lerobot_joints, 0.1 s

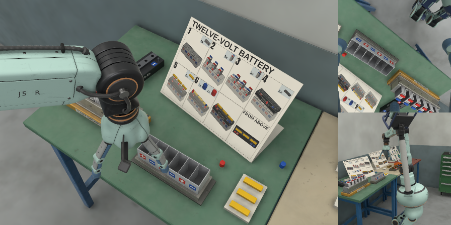R joints 41 -8 110 5 73 -133, 267 -218 322, 0 0 -100, 0 100 0, 142, tips 0 -82 147, 71 41 147, -71 41 147. Torso joints 280. Base. Camera -11 -438 938, 54 25 -80, 43 -90 1
{"j1.pos": 41.4, "j2.pos": -8.1, "j3.pos": 109.9, "j4.pos": 5.3, "j5.pos": 72.5, "j6.pos": -132.7, "grip.pos": 100, "thumb_x.pos": 0.0, "thumb_y.pos": -81.8, "thumb_z.pos": 146.7, "index_x.pos": 70.7, "index_y.pos": 40.7, "index_z.pos": 146.7, "middle_x.pos": -70.7, "middle_y.pos": 40.7, "middle_z.pos": 146.7, "t1.pos": 280.0, "forward.pos": 0.0, "left.pos": 0.0, "turn_left.pos": 0.0}

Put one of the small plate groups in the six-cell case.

{"j1.pos": 41.4, "j2.pos": -8.3, "j3.pos": 110.0, "j4.pos": 5.3, "j5.pos": 72.5, "j6.pos": -132.7, "grip.pos": 100, "thumb_x.pos": 0.0, "thumb_y.pos": -81.8, "thumb_z.pos": 146.7, "index_x.pos": 70.7, "index_y.pos": 40.7, "index_z.pos": 146.8, "middle_x.pos": -70.7, "middle_y.pos": 40.7, "middle_z.pos": 146.8, "t1.pos": 280.0, "forward.pos": 31.3, "left.pos": -31.9, "turn_left.pos": -2.8}
